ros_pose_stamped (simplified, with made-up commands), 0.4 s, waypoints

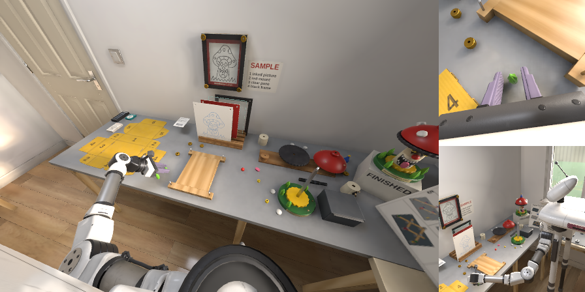R 652 442 789, 55 -44 -71, -62 -78 0, 32. Base. Head 16 43. Camera 250 23 1417, 71 20 -68, 27 -96 0
pose: {position: {x: 0.6517, y: 0.4416, z: 0.7888}, orientation: {x: 0.873, y: -0.304, z: 0.361, w: 0.125}}
gripper: {position: 0.0322}
base: {forward: 0.0000, left: 0.0000, turn_left: 0.000}
head: {pan: 0.276, tilt: 0.745}

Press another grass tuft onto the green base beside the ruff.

pose: {position: {x: 0.6518, y: 0.4415, z: 0.7889}, orientation: {x: 0.873, y: -0.304, z: 0.361, w: 0.125}}
gripper: {position: 0.0002}
base: {forward: -0.0001, left: 0.0000, turn_left: 0.000}
